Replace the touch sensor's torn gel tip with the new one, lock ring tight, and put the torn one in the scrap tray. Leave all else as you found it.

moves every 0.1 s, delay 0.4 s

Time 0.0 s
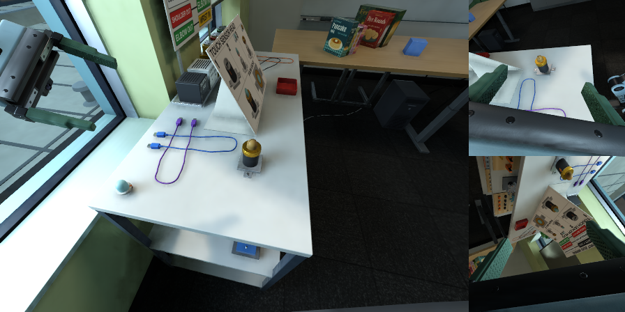C548 R581536292451556567413467463110e643568228 L447540317591541508489544411110e377571259

hold
R495506501497500503500
R486515502493500508500
R476524504488501513500
R469532505483501516500
R465537506480501518500
R463538508478502517500
R468530508480503513500
R478518506486503507500
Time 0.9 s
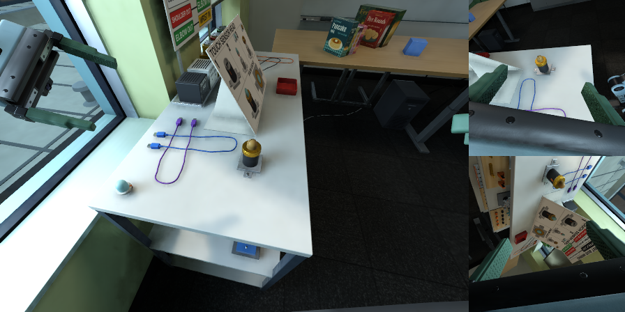C548 R573544293443558559419450470110e642571228 L447540317591541508489543411110e377571259

R486511505490503504500e507472502
R487510505491503503500e508464501
R488510505491503503500e506467503
R489510506491503503496e498494514
R487510507490504502500e490520528
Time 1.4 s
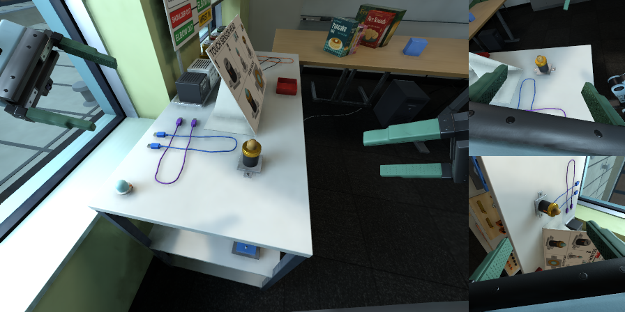C548 R557559297432560542432427495110e643567229 L447540317591541508489543411110e377570259

R484509509488505501500e485527537
R483509510488506500500e481525539
R483509510488506499500
R483509510487507499497
R479509516483511497507
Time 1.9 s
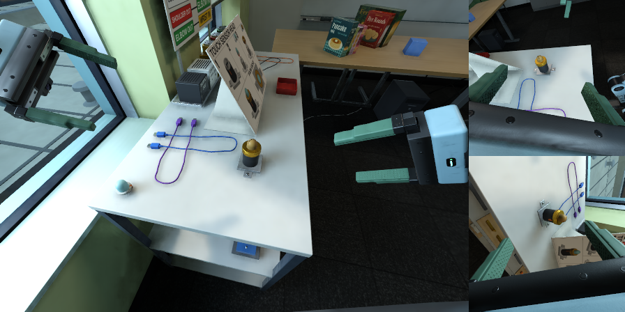C548 R550565300431564534436424514106e644560235 L447540317591541508489543411110e377570259

R472509522479516493497
R470506525479519490500
R472504526481520488497
R474503525482521487500
R474502524484521487497e457473538
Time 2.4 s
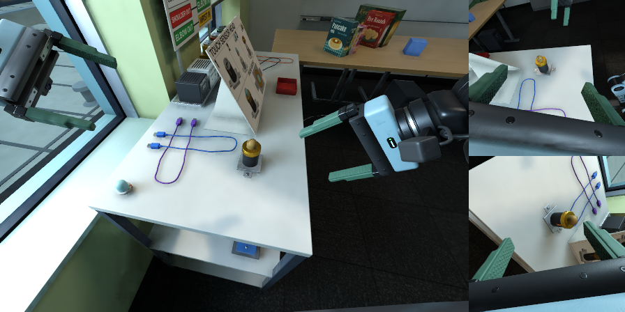C548 R539570307439575525439435546103e631570258 L447540317591541508488543411110e377570259

R474502524485522487500e461460532
R475502525487523486497e461454527
R475502525489523485500e458453522
R475502524490523485500e454454517
R478507521492521488500e455469512
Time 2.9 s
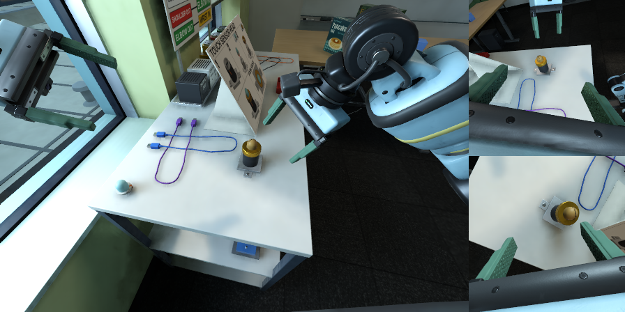C548 R524572321467593513454472584095e605562286 L447540317591541508489543411110e377570259

R483514517495517490500e462486507
R490519510498509494500e479494503
R496520504499503498503e493501501
R499514501e500504500
R500505500501500501495
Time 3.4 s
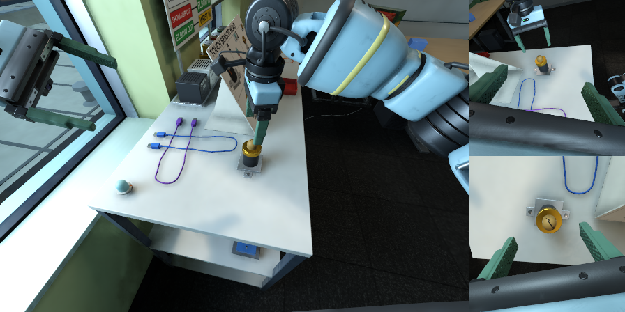C548 R511575334496600501490498599092e581539297 L447540317591541508489543411110e377571259

hold
R500500500500500500500
hold
hold
R503508498500499500500
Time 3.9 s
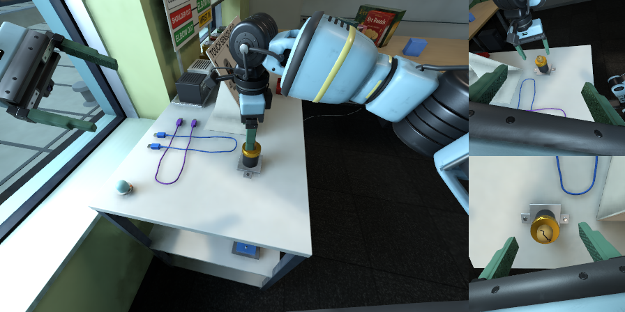C548 R509583336500600500496500600090e575539298 L447541317591541508489543411110e377571259

R507517496500498500490
R508522497
R506522498500499500482
R503520499500499500500
R501516499500499500495
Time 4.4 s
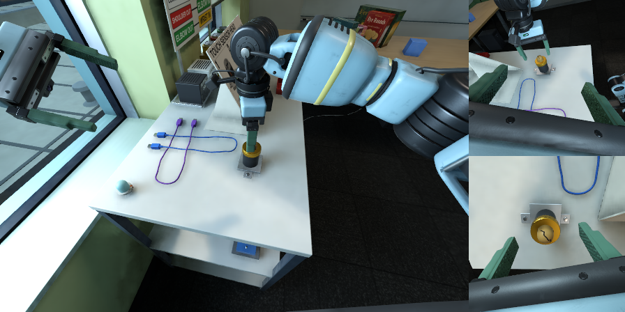C548 R510585336500600500495500600090e576540298 L447541317591541508489543411110e377571259

R500509500
R500503500
hold
R500500500500500500460
R500500500500500500460
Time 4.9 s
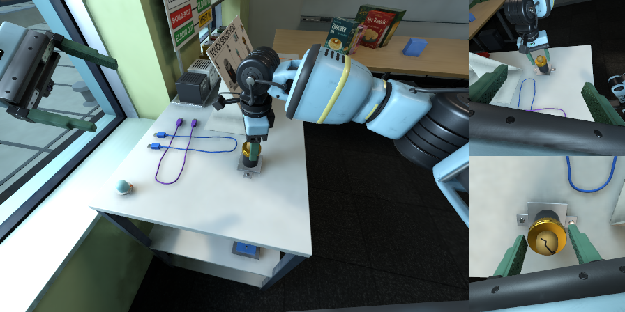C548 R513596335500600500493500600062e579546297 L447541317591541508489543411110e377571259

R500500500500500500460
R500500500500500500490
R500500500500500500490
R500500500500500500490
hold
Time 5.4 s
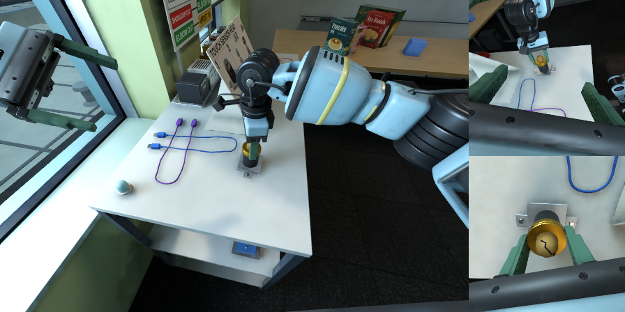C548 R512596335500600500493500600051e579546297 L447541317591541508489543411110e377571259

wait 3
R500500500500484500500
R500500500500466500500
R500500500499454500500
R500500500499449500500
R500499500499448500500
R500499500499447500500
R500499500499447499500
R500499500499447499500
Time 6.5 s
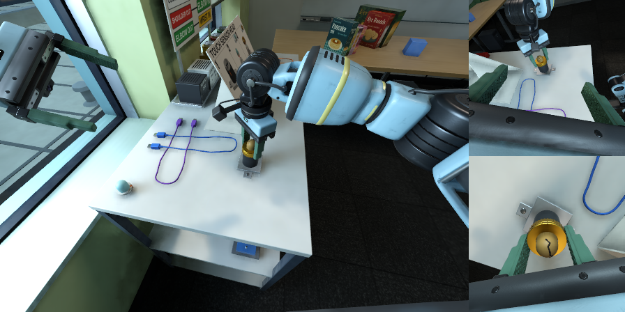C548 R512596335500600500443500582051e580546297 L447541317591541508489543411110e377571259

R500499500499447499500
R500499500500447499500
R500499500500446499500
R500498500500447499500
R500498500500447499500
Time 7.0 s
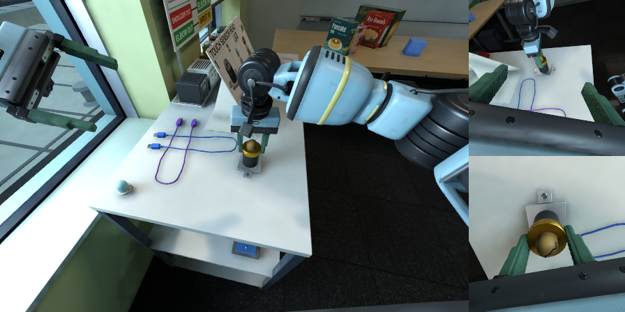C548 R512596335499600500400499496051e580546297 L447541317591541508489543411110e377571259

R500498500500447499500
R500498500500446499500
R500498500500447499500
R500498500500448499500
R500498500500447499500
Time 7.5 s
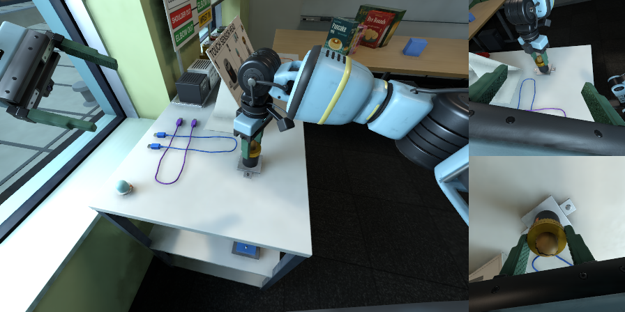C548 R513596335499600500451499413051e580546297 L447541317591541508489543411110e377571259

R500498500500447499500
R500498500500447500500
R500497500500447500500
R500497500500446499500
R500497500500447500500e501494500
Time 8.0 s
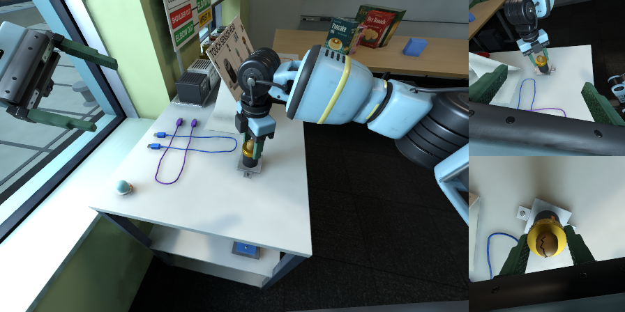C548 R513596335500600500549500413051e580546297 L447541317591541508489543411110e377571259

R500497500500447500500
R500497500500448499500
R500497500500451499500
R500497500500466500500
R500497500500483500500
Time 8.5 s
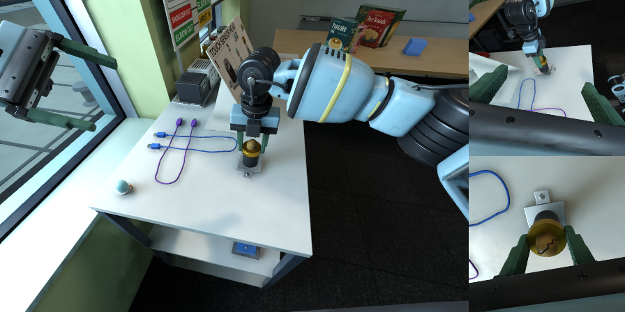C548 R513595335500600500600500496051e580544297 L447540317591541508489543411110e377570259

R500497500500494499500
hold
hold
R500497500500500500514
R500497500500500500512
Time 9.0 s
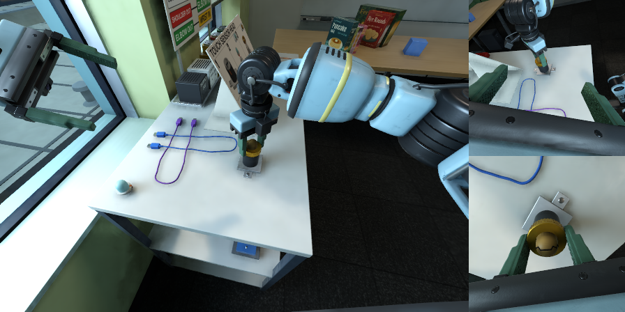C548 R513595335500600500583500555051e580544297 L447540317591541508489543411110e377570259

R501498499500500499500
hold
R500501500500509500500
R500501500500525500500
R500501500500539500500
R500501500500547500500
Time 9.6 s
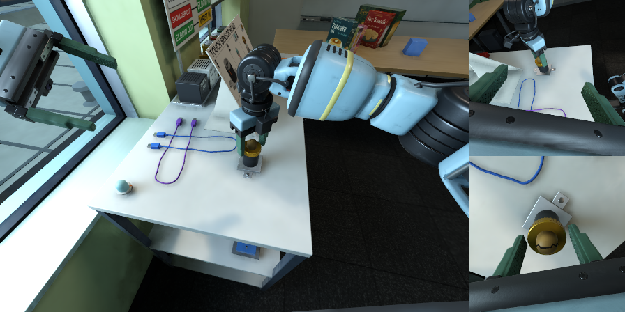C548 R513594335500600500583500556063e580543297 L447540317591541508489543411110e377571259

R500501500500551500500
R500500500500553500500
R500500500501553500500
R500500500501553500500e500498500
R500501499500553501500
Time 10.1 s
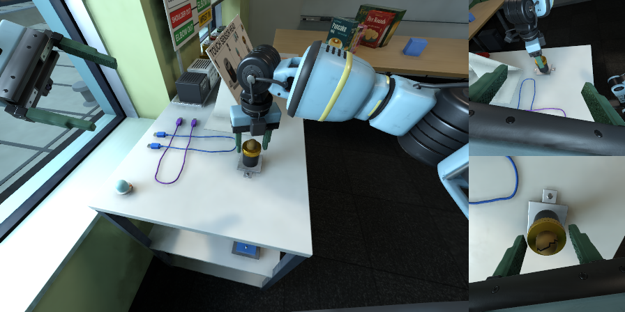C548 R513594335500600500600500505063e580544297 L447540317591541508489543411110e377571259

R500500500500553501500
R500500500500553500500
R500500500500553500500
R500501500501553500500
R500501500501553500500
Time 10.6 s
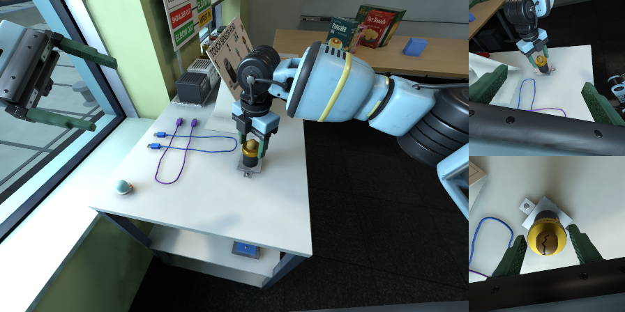C548 R513595335500600500557500418063e580544297 L447541317591541508489544411110e377571259

R500500500500552500500e500498500
R500500500500553500500
R500500500500553500500
R500500500500552500500
R500500500501553500500
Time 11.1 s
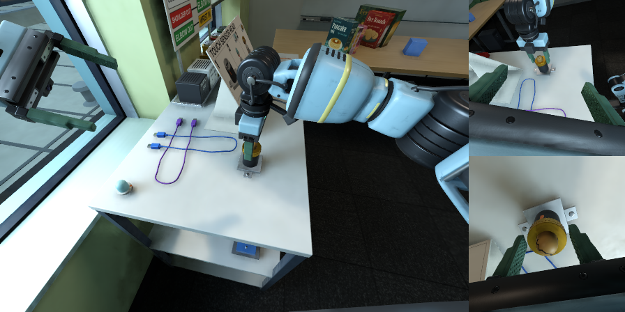C548 R513595335500600500460500408063e580545297 L447541317591541508489543411110e377571259

R500501500501553500500
R500501500500553500500
R500500500500553500500e502498499
R500500500500553500500
R501500500500553500500
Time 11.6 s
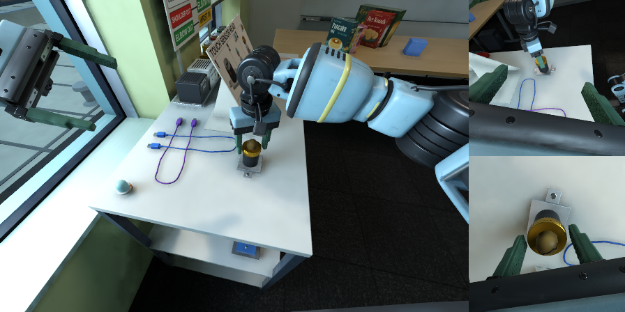C548 R513595335500600500401500485063e580545297 L447540317591541508489543411110e377571259

R500500500500552500500
R500500500501553500500
R500501500501543500500
R500500500500524500500
R500500500500510500500
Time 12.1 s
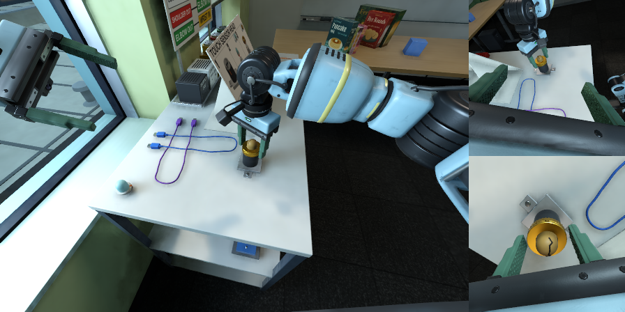C548 R513595335500600500435500576063e580545297 L447540317591541508489543411110e377571259

hold
hold
R500500500500499500460
R500500500500500500460
R500500500500500500460
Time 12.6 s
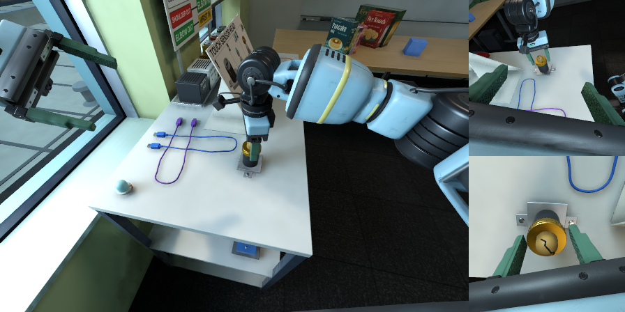C548 R513595335500600500493500600063e580546297 L447540317591541508489543411110e377571259

R500500500500500500460
R500500500500497500490
R500499500500483500490
R500499500500468500490
R500499500499456500500
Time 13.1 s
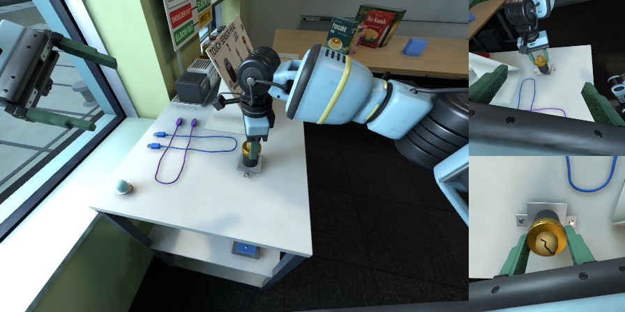C548 R513595335500600500493500600051e580546297 L447540317591541508489543411110e377571259

R500499500499449500500
R500499500499448500500
R500499499499448499500
R500499499499447499500
R500499499499447499500
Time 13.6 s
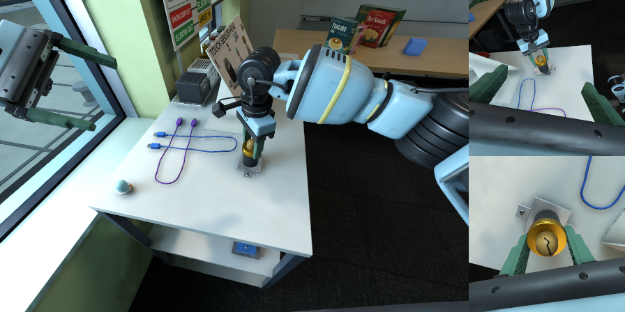C548 R513595335500600500451500587051e580546297 L447540317591541508489543411110e377571259

R501498499500447499500
R501498499500447499500e498494501
R501498499500447499500
R501498499500447499500
R501498499500447499500
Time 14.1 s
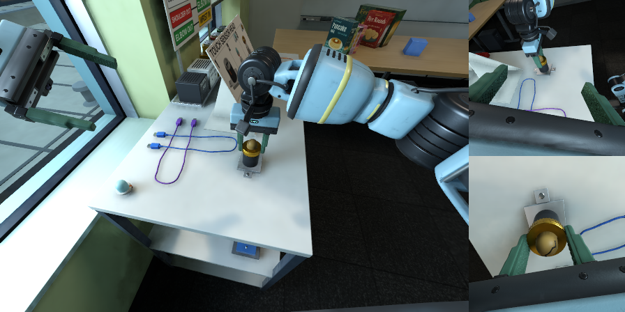C548 R513595335499600500400499505051e580546297 L447540317591541508489543411110e377570259

R501498500500448499500
R501498500500447499500
R501498500500447499500
R501497500501447499500
R501497500501447499500
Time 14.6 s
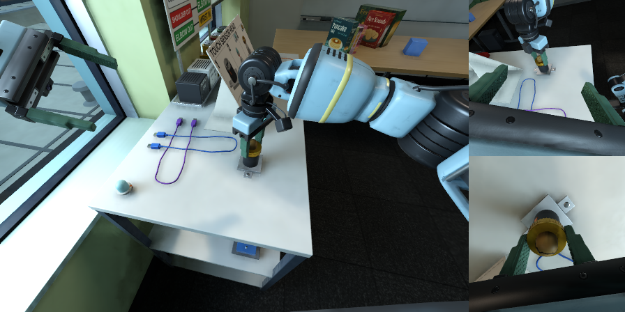C548 R513595335499600500443499418051e580545297 L447541317591541508489543411110e377571259

R501497500501447499500
R501497500501447499500
R501497500501447499500
R501497500500447499500
R501497500500447500500
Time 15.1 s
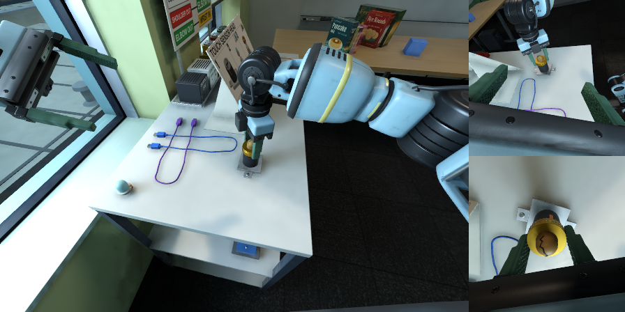C548 R513595334499600499540500408051e580545297 L447541317591541508489543411110e377571259

R501496500500447500500
R501496500500447500500
R501496500500450500500
R501496500500467500500
R500496500500485500500
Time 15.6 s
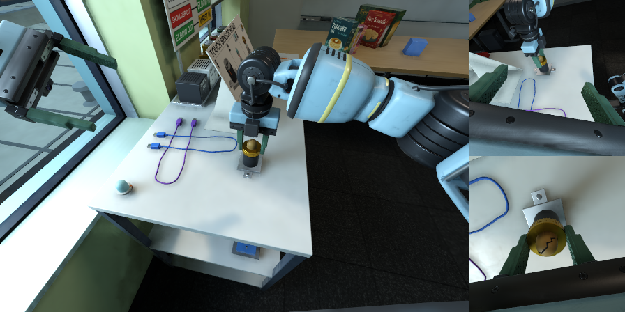C548 R513595334500600500599500486051e580545297 L447541317591541508489543411110e377571259

R500496500500494500500
hold
hold
R501496500500500500514
R501496500500500500512
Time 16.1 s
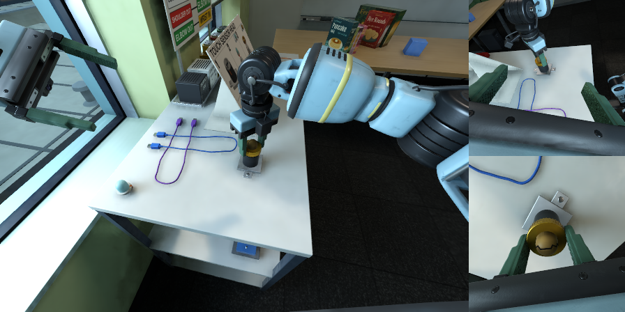C548 R513595334500600500584500554051e580545297 L447541317591541508489543411110e377571259

hold
hold
R499502500500503499500
R499501500500517500500
R500500500500533500500e500497500
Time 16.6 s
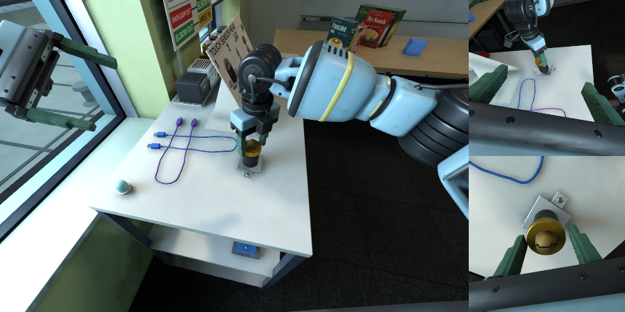C548 R513594335499600500583500556063e580544297 L447540317591541508489544411110e377571259

R501501500500544500500
R500501500500550500500
R500500500500552500500
R500500500501553500500
R500500500501553500500
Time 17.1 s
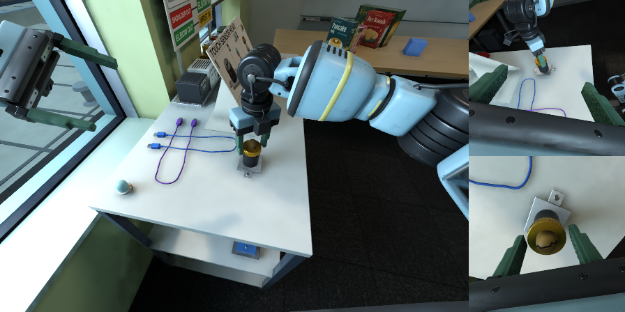C548 R513594335500600500595500533063e580544297 L447541317591541508489543411110e377571259

R500500500500553500500
R500500500500553500500
R500501500501553500500e501498500
R500501500501553500500
R500500500500553501500
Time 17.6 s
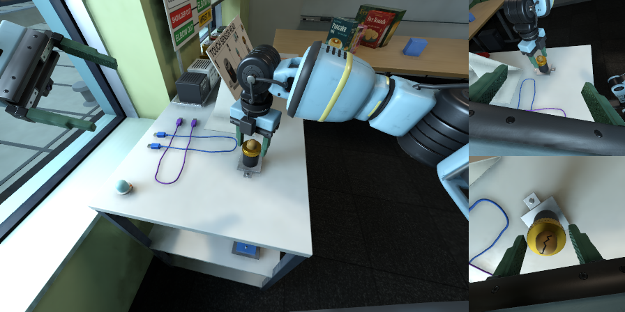C548 R513594335500600500579500439063e580544297 L447541317591541508489543411110e377571259

R500500500500553501500
R500500500501553500500
R500500500501553500500
R500500500500553500500
R500501500500553500500
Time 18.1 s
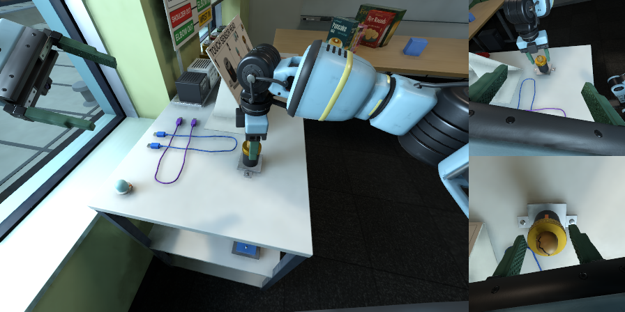C548 R513594335500600500490500400063e580544297 L447540316591541508489543411110e377570259

R500501500500553500500e499498500
R500500499500553500500
R500500500501553500500
R500501500500553500500
R500500500500553500500
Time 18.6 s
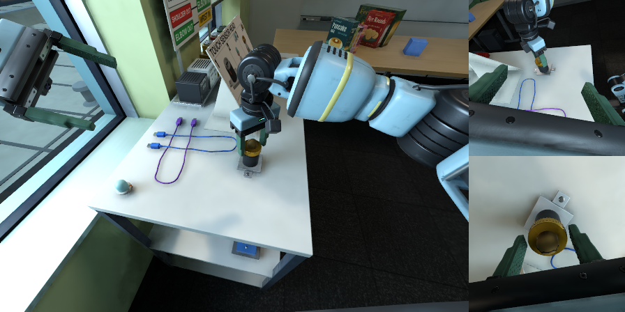C548 R513594335500600500410500456063e580545297 L447540316591541508489543411110e377570259

R500500500500552500500
R500500500501553500500
R500500500501553500500
R500500500500550500500e500499500
R500500500500533500500
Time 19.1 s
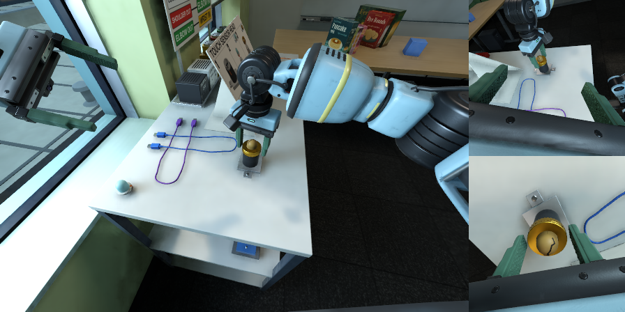C548 R513595335500600500415500553063e580545297 L447541317591541508489543411110e377571259

R500500500500516500500
R500500500500506500500
hold
R500500500
R500500500500499500460
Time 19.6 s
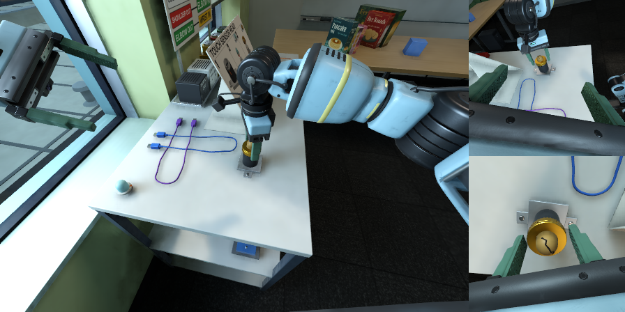C548 R513595335500600500488500599063e580545297 L447541317591541508489543411110e377571259

R500500500500500500460
R500500500500500500460
R500500500500500500490
R500500500500497500490
R500500500500483500490
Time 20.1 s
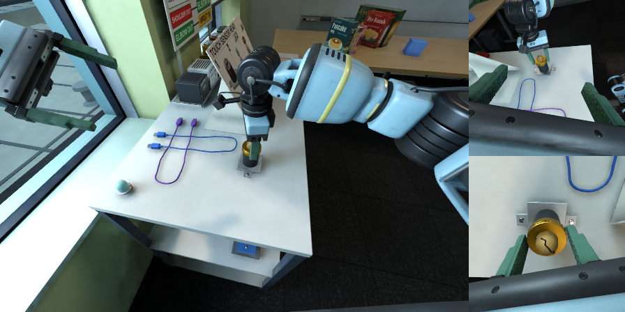C548 R513595335500600500493500600052e580545297 L447540317591541508489543411110e377571259

R500500500500468500500
R500500500500457500500
R500500500499450500500
R500500499499448500500
R500500499499447500500
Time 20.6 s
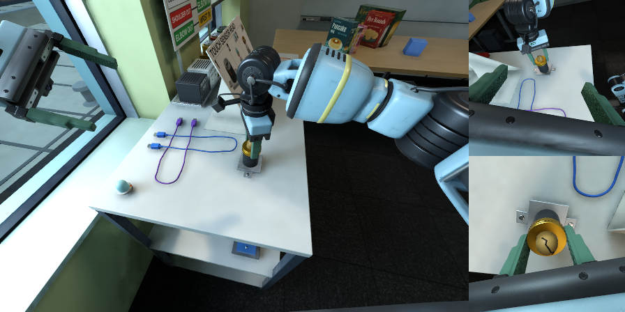C548 R513595335500600500476500597051e580545297 L447541317591541508489543411110e377571259

R500499499499446499500
R501499499499446499500
R501499499499447499500
R501499499499447499500
R501499499500447499500
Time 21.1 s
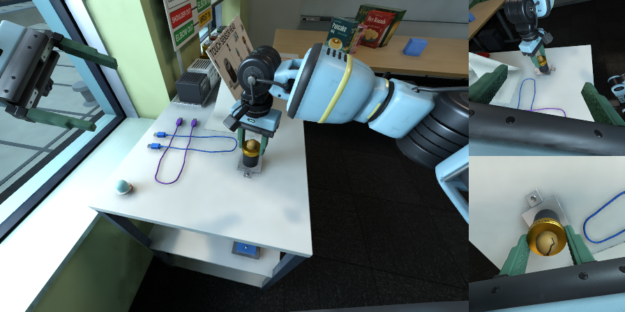C548 R513595335500600500407499536051e580545297 L447541317591541508489543411110e377571259

R501499499500447499500
R501499499500447499500e498495501
R501499499500447499500
R501498499500447499500
R501498500500447499500
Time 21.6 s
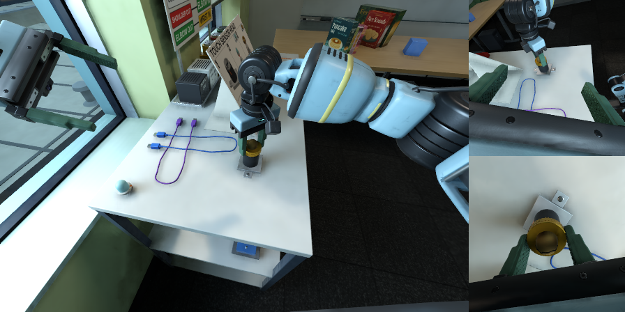C548 R513594335499600500421499439051e580545297 L447541317591541508489543411110e377571259

R501498500500447499500
R501498500501447499500
R501498500501447499500
R501498500501447499500
R501498500501447499500
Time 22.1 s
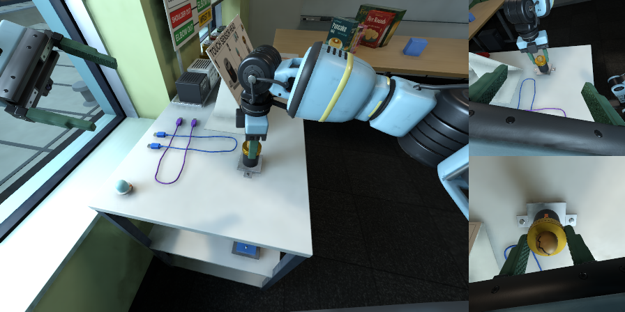C548 R512594335499600499510500401051e580544297 L447540317591541508489543411110e377571259

R501498500500447499500
R501497500500447499500
R501497500500448500500
R501497500500447500500
R501497500500450499500
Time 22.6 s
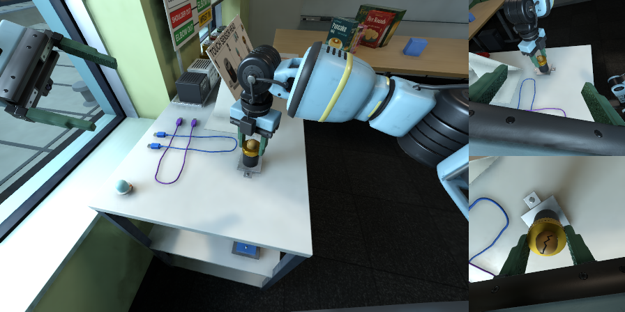C548 R513594334500600500590500457051e580544297 L447540317591541508489543411110e377571259

R501497500500467500500
R501497500500484500500
hold
hold
R500497500500500500500
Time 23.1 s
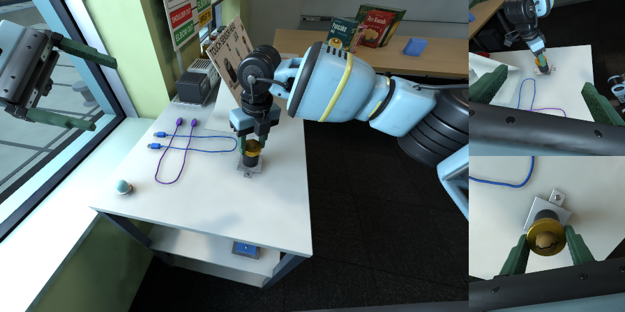C548 R513594334500600500588501548051e580544297 L447540317591541508489543411110e377571259

hold
R501497500500500500514
R501497500500500500512
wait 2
R499501500500503499500
R499501500500517499500
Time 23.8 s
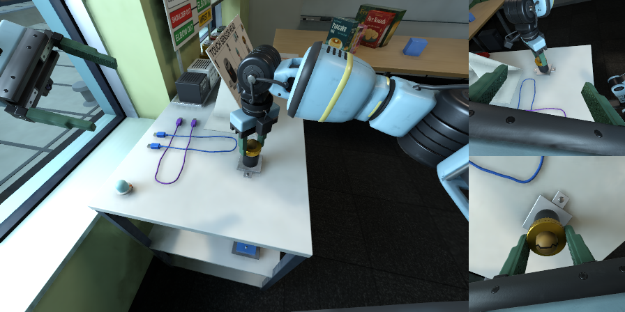C548 R513594335500600500583500556053e580544297 L447540317591541508489543411110e377571259

R500501500500532500500e500496500
R500501500500542501500
R500500500501547500500
R500501500500549500500
R500500500500550500500
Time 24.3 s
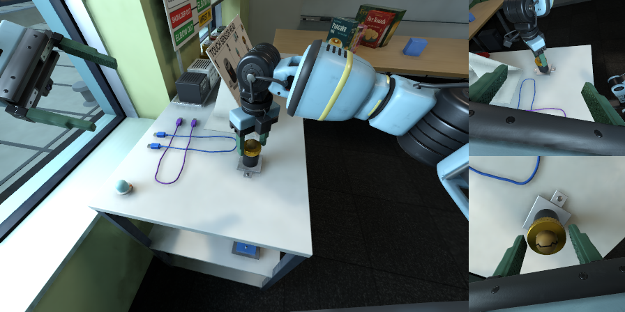C548 R513593335500600500589500546063e580544297 L447540317591541508489543411110e377571259

R501500500501549500500
R500500500501549500500
R500500500500549501500
R500500500500549501500
R500501500500549500500
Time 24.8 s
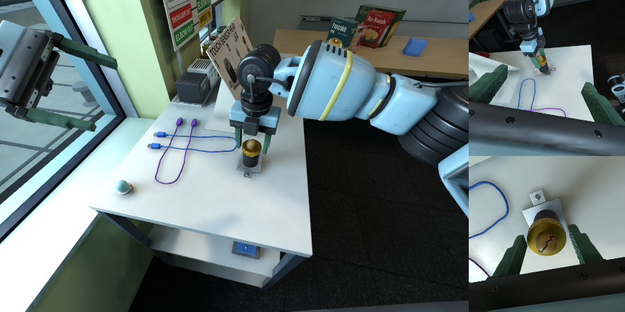C548 R513594335500600500592500461063e580544297 L447541317591541508489543411110e377571259

R500501500500549500500
R500500500500549500500
R500500500500549500500
R500501500501549500500e501496500
R500501500501549500500
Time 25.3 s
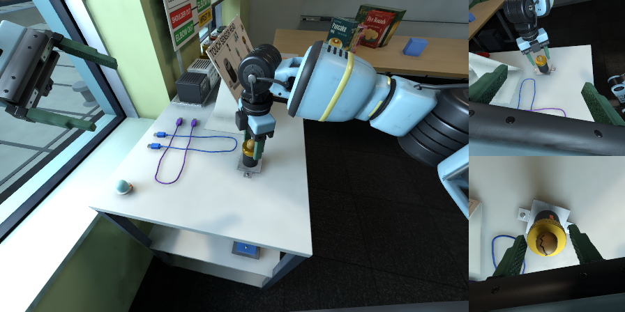C548 R513594335500600500523500403063e580544297 L447541317591541508489543411110e377571259

R500500500500549500500
R500500500500549500500
R500500500500549500500
R500500500500546500500
R500500500500531500500
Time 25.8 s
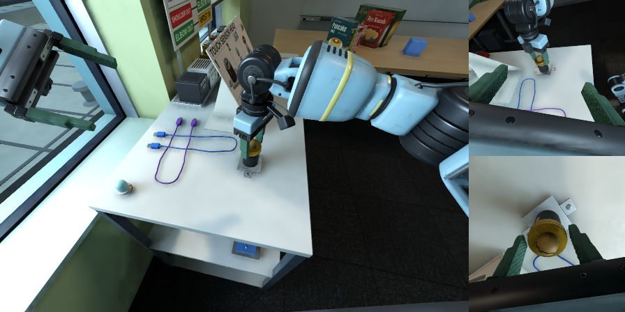C548 R513594335500600500434500425063e580544297 L447540317591541508489543411110e377570259

R500500500500515500500
R500500500500506500500
hold
hold
R500500500500499500460
